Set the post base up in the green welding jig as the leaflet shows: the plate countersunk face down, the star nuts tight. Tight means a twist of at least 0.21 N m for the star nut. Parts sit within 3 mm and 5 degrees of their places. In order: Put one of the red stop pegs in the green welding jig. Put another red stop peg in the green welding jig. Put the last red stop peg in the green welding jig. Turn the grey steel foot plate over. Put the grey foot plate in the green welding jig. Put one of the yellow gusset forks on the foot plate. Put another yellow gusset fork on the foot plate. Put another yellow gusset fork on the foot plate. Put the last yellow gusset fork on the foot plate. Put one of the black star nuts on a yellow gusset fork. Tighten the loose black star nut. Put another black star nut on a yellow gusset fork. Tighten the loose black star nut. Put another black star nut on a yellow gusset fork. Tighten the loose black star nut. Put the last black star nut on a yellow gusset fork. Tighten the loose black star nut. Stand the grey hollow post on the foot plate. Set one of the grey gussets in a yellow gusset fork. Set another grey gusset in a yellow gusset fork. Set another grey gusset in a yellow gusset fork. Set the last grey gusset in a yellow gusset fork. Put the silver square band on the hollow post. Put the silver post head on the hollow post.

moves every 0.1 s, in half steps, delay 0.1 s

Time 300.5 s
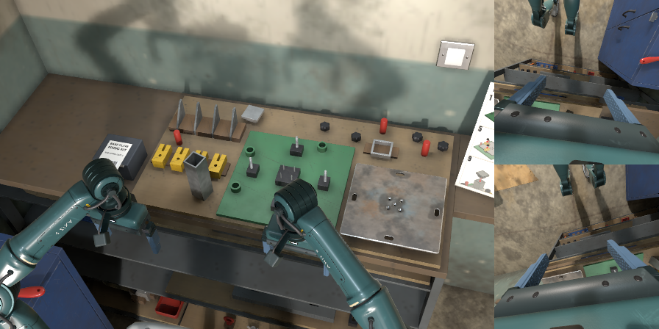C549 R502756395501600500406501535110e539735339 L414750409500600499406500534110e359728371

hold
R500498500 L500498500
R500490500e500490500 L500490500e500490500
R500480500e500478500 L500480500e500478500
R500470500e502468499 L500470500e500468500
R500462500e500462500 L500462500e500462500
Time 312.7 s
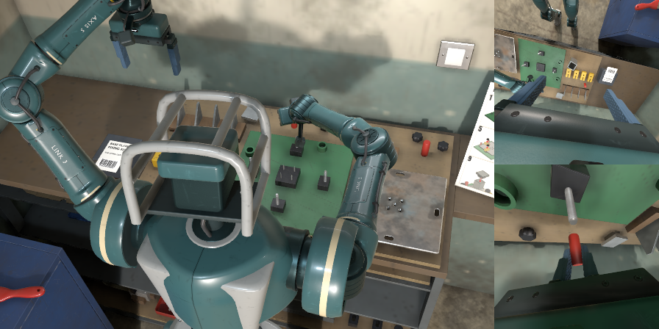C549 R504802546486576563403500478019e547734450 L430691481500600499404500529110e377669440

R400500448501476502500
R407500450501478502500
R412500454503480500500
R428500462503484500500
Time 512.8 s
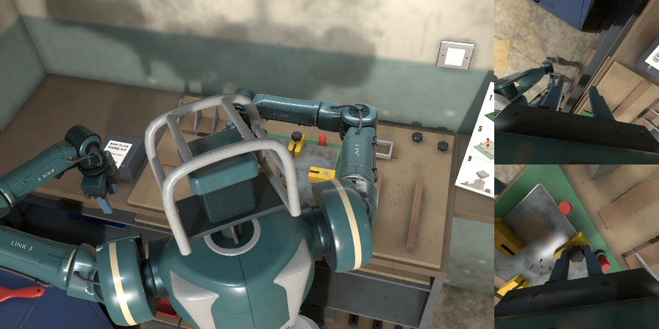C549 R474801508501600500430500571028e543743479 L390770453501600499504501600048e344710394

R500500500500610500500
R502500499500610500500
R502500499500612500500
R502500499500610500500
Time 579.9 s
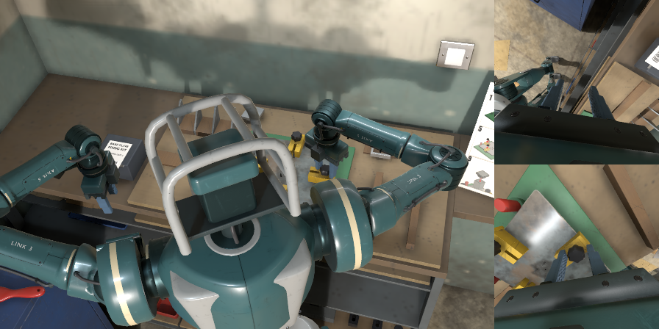C549 R526801492500600501577500436038e588751449 L390770453501600499504501600048e344710394

R500500500500388500500
R500500500500388500500
R500500500500390500500
R500500500500390500500
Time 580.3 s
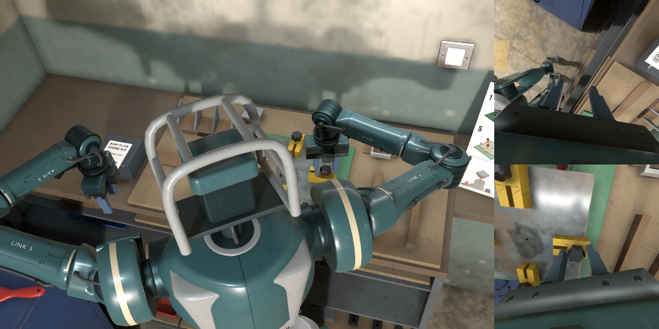C549 R526801492500600500599500514038e588750450 L390770453501600499504501600048e344710394

R500500500500390500500
R500500500500390500500
R500500500500390500500
R500500500500388500500
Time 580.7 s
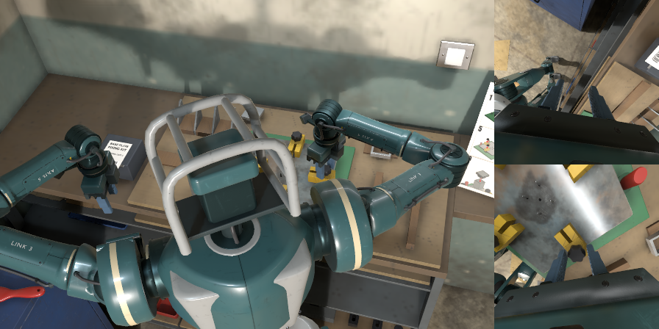C549 R526801492500600500558500582038e588749450 L390770453501600499504501600048e344710394

R500500500500388500500e501490502
R500500500500390500500
R500500500500390500500
R500500500500388500500
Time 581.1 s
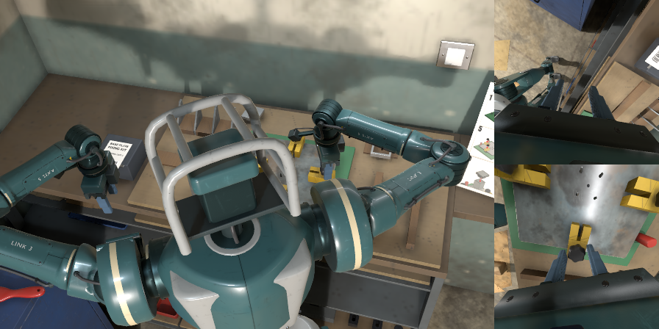C549 R526801492500600500479500598038e589748450 L390770453501600499504501600048e344710394

R500500500500388500500
R500500500500390500500
R500500500500390500500
R500500500500390500500
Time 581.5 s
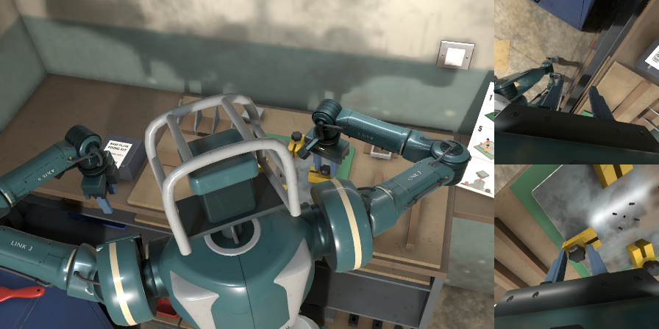C549 R526801492500600500414500551038e589747450 L390770453501600499504501600048e344710394

R500500500500388500500
R500500500502388499500
R500500500502390499500e500490503
R500500500499396498500
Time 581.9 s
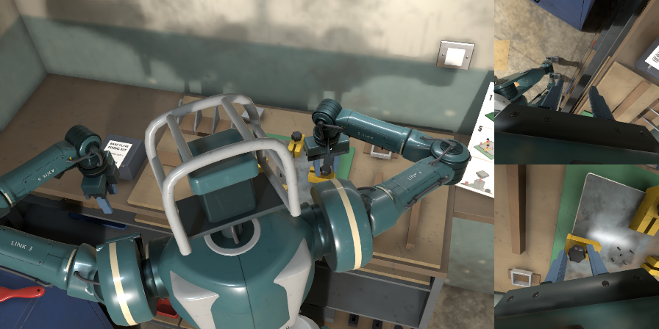C549 R526801492500600500404500471038e589747450 L390770453501600499504501600048e344710394

R501498502499436498500
R500500500500476500500
R500500500
hold
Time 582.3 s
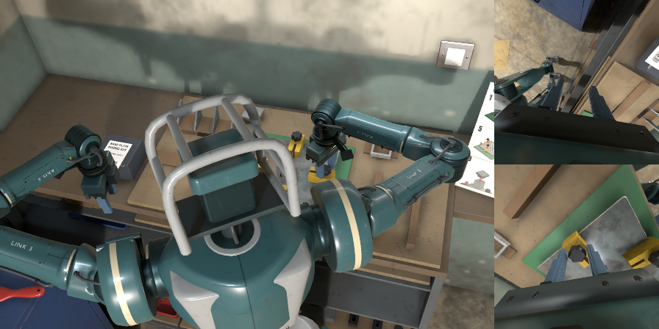C549 R526801492501600500430501429038e589746450 L390770453501600499504501600048e344710394

R500500500500508500481
R500500500500546500500
R500500500500588500500
R501500502500608500500
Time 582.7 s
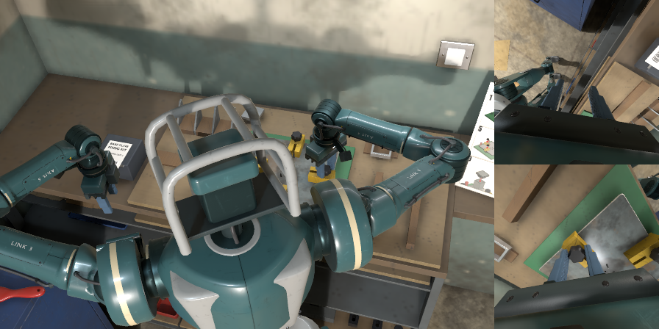C549 R526801492501600500421501439030e589746450 L390770453501600499504501600048e344710394

R501500502500610500500
R501500502500612500500
R501500502500612500500
R501500502500612500500
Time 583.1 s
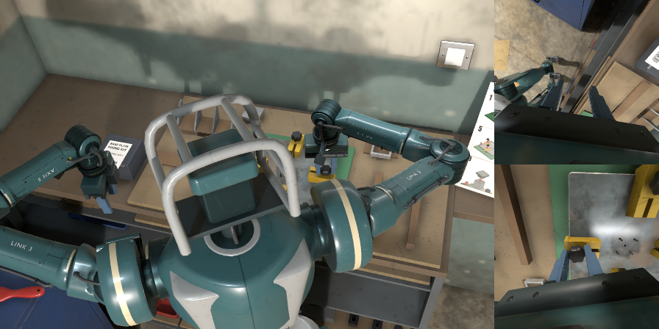C549 R526801492501600500401501515029e588747450 L390770453501600499504501600048e344710394

R501500502500610500500
R503500500500612500500
R503500500502612499500e503498498
R503500500502610499500
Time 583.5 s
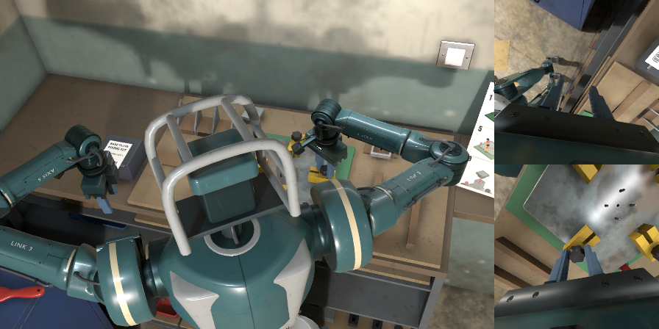C549 R526801492500600499444501583029e588748450 L390770453501600499504501600048e344710394

R503500500502610499500
R503500500503612500500
R503500500503612500500
R503500500502612499500
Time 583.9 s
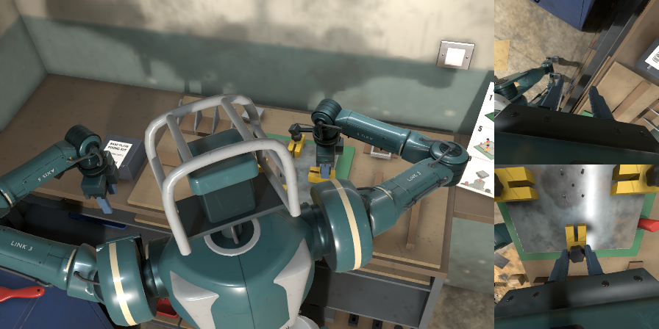C549 R526801492500600500523500597029e588749450 L390770453501600499504501600048e344710394

R502500499502612499500
R502500499502612499500
R502500499500610500500e502498499
R502500499500610500500
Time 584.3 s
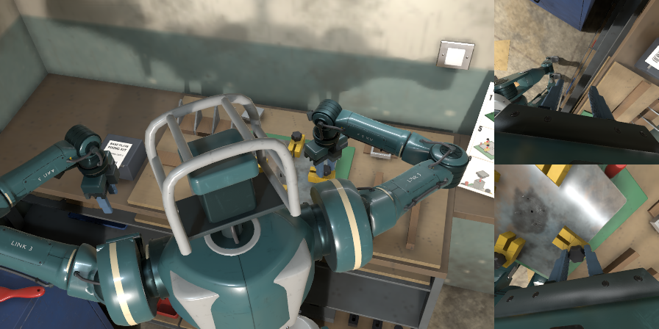C549 R526801492500600500587500549029e588750450 L390770453501600499504501600048e344710394

R502500499500612500500
R502500499500612500500
R502500499500610500500
R502500499500610500500
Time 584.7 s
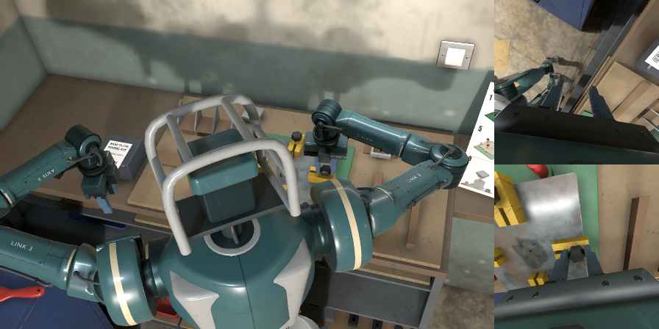C549 R526801492500600501595500469029e588750450 L390770453501600499504501600048e344710394

R502500499500610500500
R500500500500612500500
R500500500500612500500
R500500500500612500500e500500500
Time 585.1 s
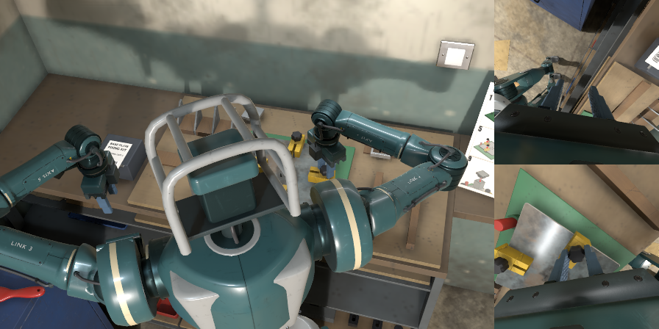C549 R526801492501600500542500409029e588752449 L390770453501600499504501600048e344710394

R500500500500604500500
R500500500500566500500
hold
hold
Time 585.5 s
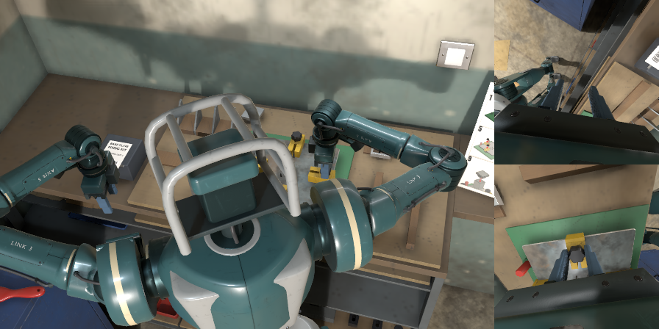C549 R526801492501600500477500403029e588752449 L390770453501600499504501600048e344710394

hold
R500500500500454500515
R500500500500408500509
R500500500500390500500
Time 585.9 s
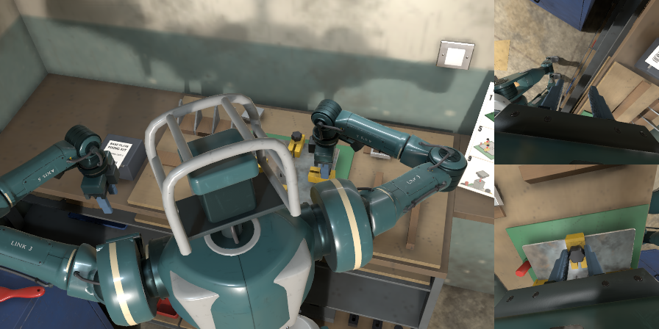C549 R526801492501600500477500403029e588752450 L390770453501600499504501600048e344710394

R500500500500390500500
R500498500500390500500
R500500500500390500500
R500500500500388500500
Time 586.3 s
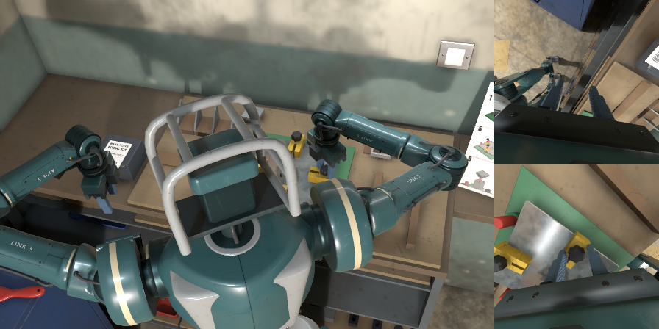C549 R526801492501600500562500422038e588751449 L390770453501600499504501600048e344710394

R500500500500388500500
R500500500500390500500
R500500500500390500500e501490502
R500500500500390500500
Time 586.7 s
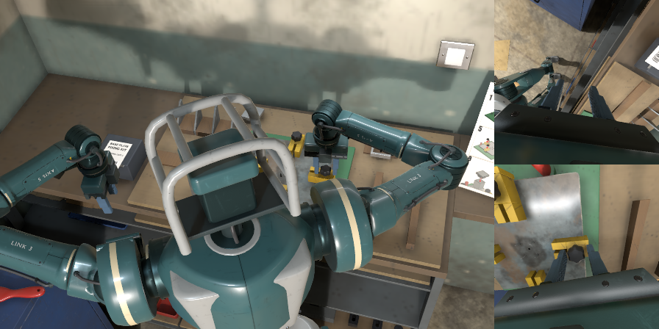C549 R526801492500600500600500493038e588751449 L390770453501600499504501600048e344710394

R500500500500390500500
R500500500500388500500
R500500500500390500500
R500500500500390500500
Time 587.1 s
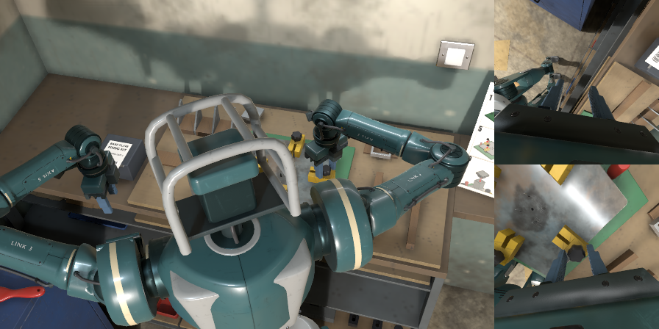C549 R526801492500600500573500568038e588749450 L390770453501600499504501600048e344710394

R500500500500388500500
R500500500500388500500
R500500500500390500500
R500500500500390500500e501492502
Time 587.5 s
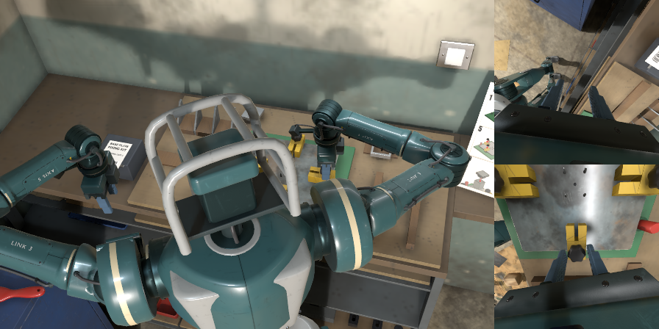C549 R526801492500600500499500600038e588749450 L390770453501600499504501600048e344710394

R500500500500390500500
R500500500500388500500
R500500500500388500500
R500500500500388500500
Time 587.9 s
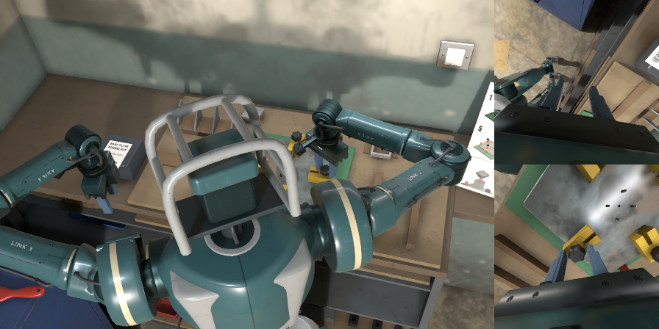C549 R526801492500600500434500575038e589747450 L390770453501600499504501600048e344710394

R500500500499390498500
R500500500499390498500
R500500500500390500500
R500500500500390500500e503490500
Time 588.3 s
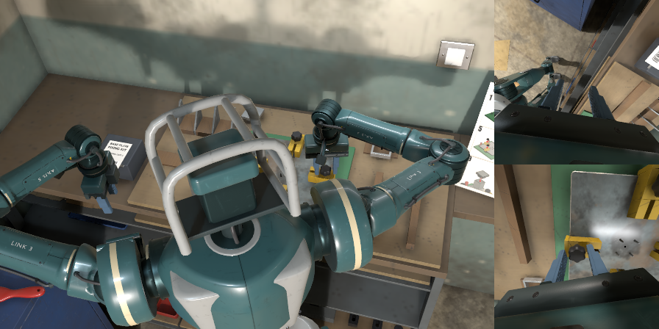C549 R526801492501600500400501502038e588747450 L390770453501600499504501600048e344710394

R500500500500396500500
R500500500500434500500
R500500500500476500500
hold
